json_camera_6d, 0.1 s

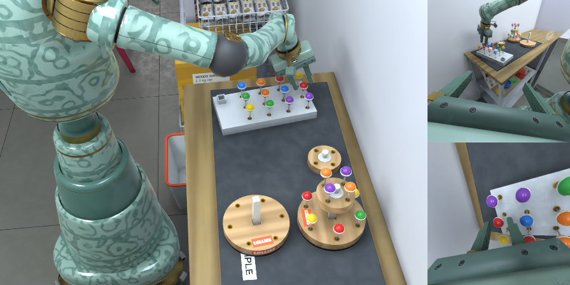R 253 -174 1507, 39 58 72, -91 39 18, 36. L -222 -401 1613, 73 66 -19, -68 68 -28, 110. Base. Camera 1095, -6 -68 -73
{"right": {"position": [0.253, -0.174, 1.507], "rotation": [0.173, 0.719, -0.673, -0.905, 0.385, 0.179], "gripper": 0.036}, "left": {"position": [-0.222, -0.401, 1.613], "rotation": [0.053, -0.333, -0.942, -0.681, 0.678, -0.278], "gripper": 0.110}, "base": [0.000, 0.000, 0.000]}

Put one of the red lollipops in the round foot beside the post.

{"right": {"position": [0.260, -0.165, 1.518], "rotation": [0.173, 0.716, -0.677, -0.902, 0.391, 0.183], "gripper": 0.036}, "left": {"position": [-0.222, -0.401, 1.613], "rotation": [0.053, -0.333, -0.942, -0.681, 0.678, -0.278], "gripper": 0.110}, "base": [0.000, 0.000, 0.000]}
